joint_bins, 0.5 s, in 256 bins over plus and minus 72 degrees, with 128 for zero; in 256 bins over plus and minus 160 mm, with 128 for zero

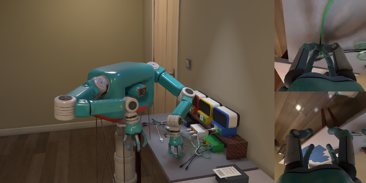R joints 43 84 -45 135 78 -81 11, 348 -332 215, 16 2 -99, 62 78 12, 55, tips 0 -34 123, 34 0 123, 0 34 123, -34 0 123. L joints 64 13 -81 83 57 -77 20, 403 -13 34, 12 -3 -99, -42 90 -8, 6, tips 0 7 120, 7 0 120, 0 -12 122, -12 0 122. Torso joints 508. Base. Camera 1029 -1261 816, -56 78 -27, 81 58 -1

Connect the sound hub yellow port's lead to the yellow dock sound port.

128 128 128 128 128 128 128 112 128 128 128 128 128 128 128 128 128 128 128 128 129 146 132 158 130 116 152 0 128 128 128 128 128 128 128 128 128 128 128 128 128 128 128 128
